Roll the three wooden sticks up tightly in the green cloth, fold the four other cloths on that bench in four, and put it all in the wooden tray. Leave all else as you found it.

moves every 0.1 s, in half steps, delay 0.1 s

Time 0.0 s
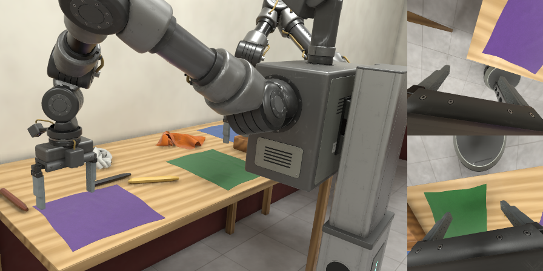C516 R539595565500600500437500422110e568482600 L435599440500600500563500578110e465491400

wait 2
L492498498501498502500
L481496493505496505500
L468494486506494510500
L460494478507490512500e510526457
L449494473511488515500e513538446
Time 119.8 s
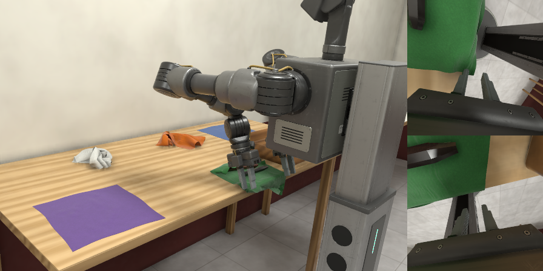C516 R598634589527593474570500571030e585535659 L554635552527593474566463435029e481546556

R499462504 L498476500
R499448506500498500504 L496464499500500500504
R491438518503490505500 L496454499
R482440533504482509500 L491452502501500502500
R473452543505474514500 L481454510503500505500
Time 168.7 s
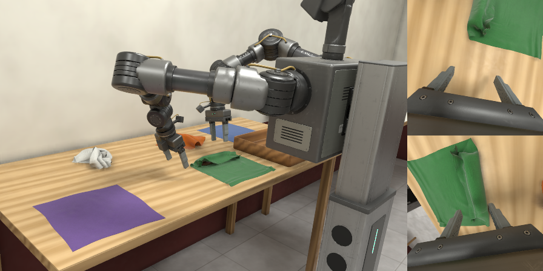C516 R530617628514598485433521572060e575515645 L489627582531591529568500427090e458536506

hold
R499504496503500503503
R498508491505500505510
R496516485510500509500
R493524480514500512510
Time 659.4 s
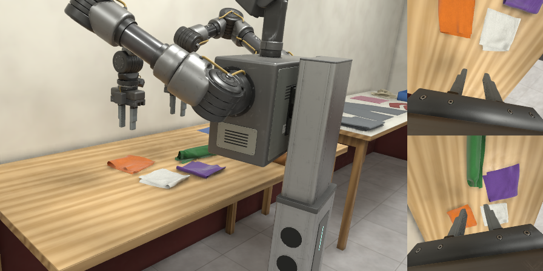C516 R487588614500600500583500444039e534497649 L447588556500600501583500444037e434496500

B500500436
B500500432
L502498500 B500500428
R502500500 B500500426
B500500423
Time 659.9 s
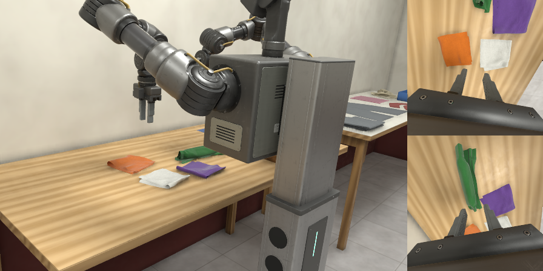C516 R513588631500600500566500425039e567497653 L460588584500600500566500425037e433496533

L500500500 B500500421
L500500500 B500500418
B500500416
B500500416
B500500415
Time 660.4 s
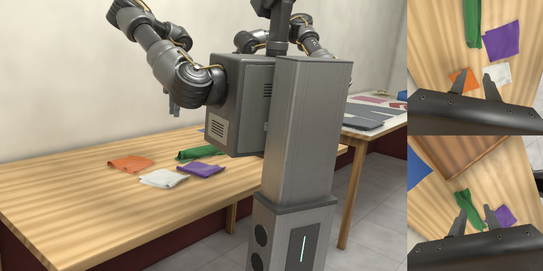C516 R548588641500600500541500409039e607497646 L484588612500600500541500409037e443496571

B500500414
B500500414
B500500414
B500500415
B500500414
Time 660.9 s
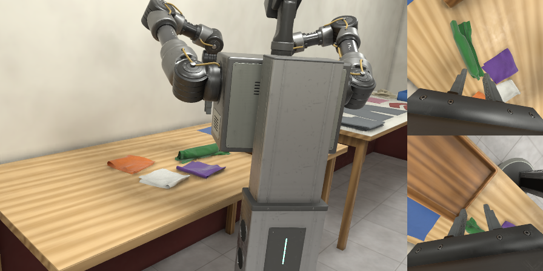C516 R588588640500600500509500400039e645497626 L518588633500600500510500400037e466496607

B500500416
B500500418
B500500421
B500500422
B500500424
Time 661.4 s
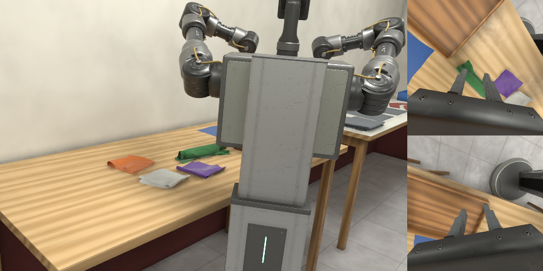C516 R624588626500600500478500402039e674497596 L556588642500600500478500402037e498496633

B500500429
B500500433
B500500436
B500500439
B500500443
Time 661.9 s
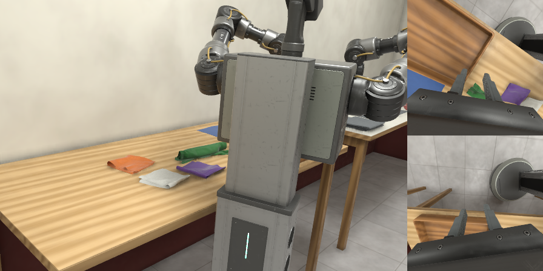C516 R651588606500600500453500412039e690497563 L589588639500600500453500412037e531496647

B500500448
L498500500 B500500452
B500500457
R498500501 B500500462
B500500467
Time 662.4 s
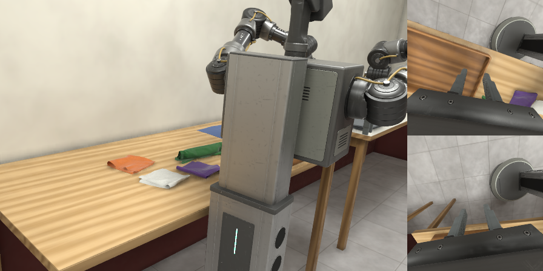C516 R667588587500600500436500423039e697497535 L613588632500600500436500423037e560496651

B500500472
L498500501 B500500478
B500500483
R498500501 B500500489
B500500494
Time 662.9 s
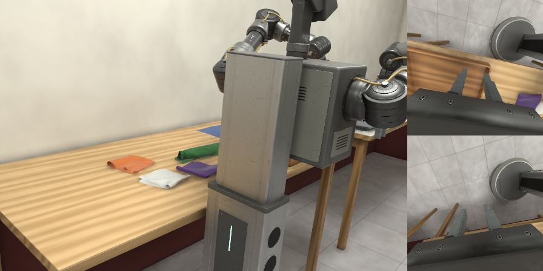C516 R672588578500600500429500429039e697498526 L622588627500600500430500429037e569496651

B503500499
B509500500
L500500502 B519500501
L503502505500500502500 B529500501
B538500501
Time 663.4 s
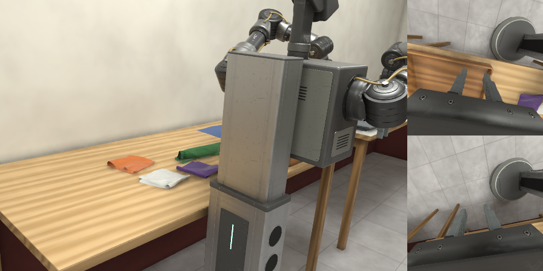C516 R675588579501600501429501430039e700498527 L625587629501600500429501430037e573496654

B545500501
B552500501
B558500501
B563500501
B567500501
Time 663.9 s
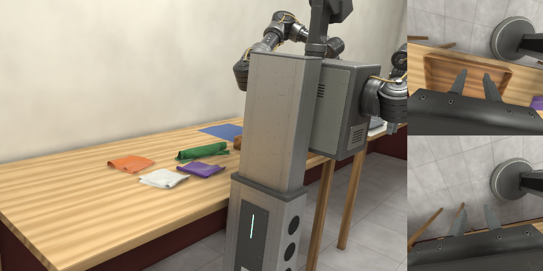C516 R693588598500600500429501430039e718498546 L644588648500600500429500430037e591496672

B569500501
B569500501
R500498500 B569500501
L499498498 B567500501
B563500501
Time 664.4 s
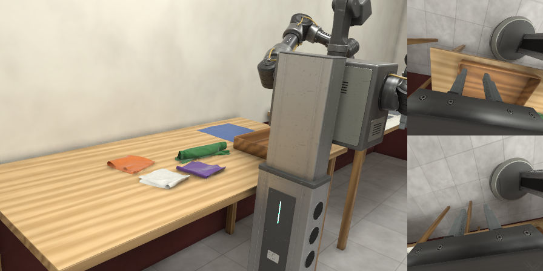C516 R719588625500600500429500429039e745498572 L670588674500600500429500429037e617496698

B559500501
B552500501
B545500501
B537500501
B528500500
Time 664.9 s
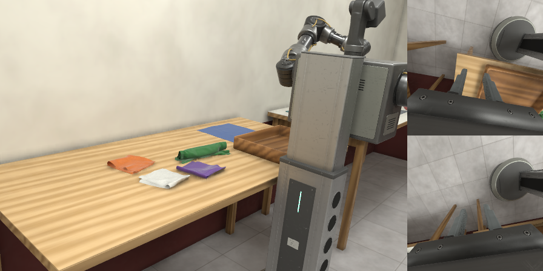C516 R741588647500600500429500429039e766497594 L691588696500600500430499429037e638496720

B519500500
B510500500
B504500502
B501500507
B502500514
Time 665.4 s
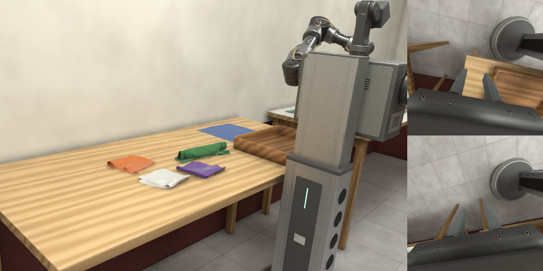C516 R747588654500600500430500429039e772498602 L697588703500600500430500429037e644496727

B504500521
L499502504 B506500528
B507500535
R498500501500498500500 B509500542
B510500547
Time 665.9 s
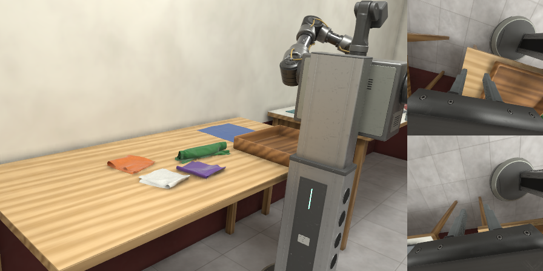C516 R743588665500600500436500423039e773498615 L689588709500600500436500423037e634496728

B511501553
R500500502 B512501559
L498500501 B513501563
B514501567
B515501572
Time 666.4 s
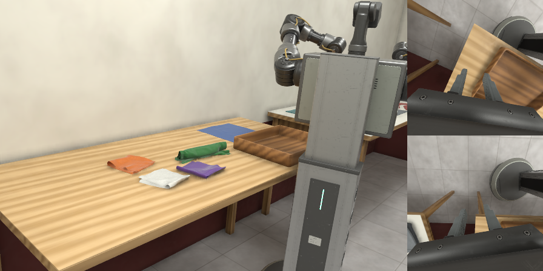C516 R730588690500600500454500411039e770498647 L668588722500600500453500411037e610496729

B516501576
B516501578
R498500500 B517501581
L498500500 B517501582
B518502584
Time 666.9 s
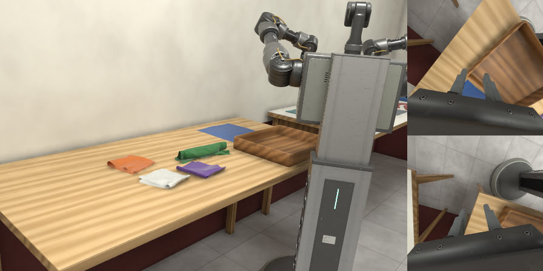C516 R704588719500600500481500402039e754498689 L635588732500600500481500402037e578496722

B518502584
B518502584
B517502583
B517502581
B517502579
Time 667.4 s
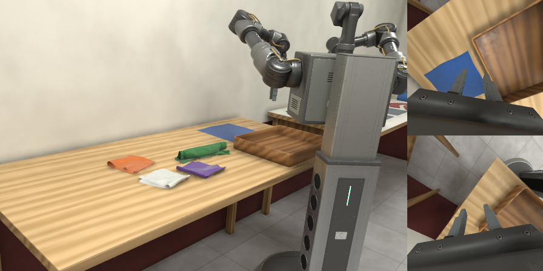C516 R667588741500600500513500401039e724498728 L598588731500600500513500401037e546496704

B516502577
B515502575
B515501570
B514501566
B513501563
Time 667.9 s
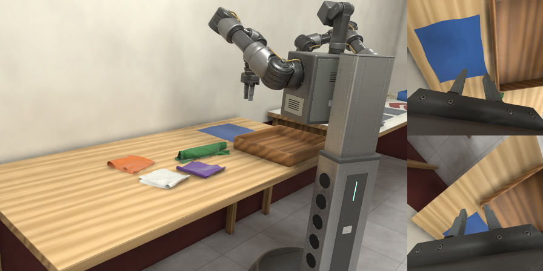C516 R629588749500600500541500409039e687498754 L565588720500600500541500409037e524496680

B512501560
B511501552
B509501547
B508501541
R504498501 L504498501 B507501535
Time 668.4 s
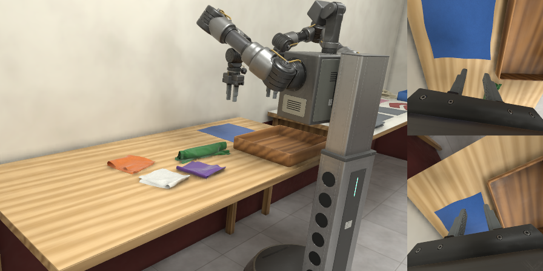C516 R598588748500600500561500421039e651498767 L542588706500600500561500420037e511496655

B506501527
B504501521
R502500500 B503501515
R504500501 L504500501 B501501508
hold
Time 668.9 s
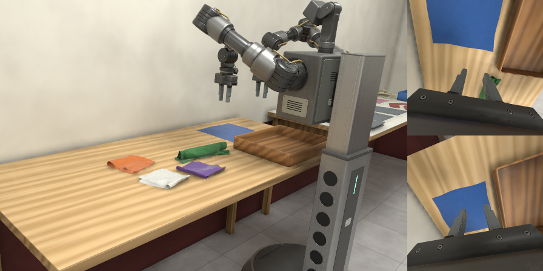C516 R587588746500600500568500426039e641497769 L535588699500600500567500426037e509496648

hold
hold
hold
B500500500
R498506501 L499506504
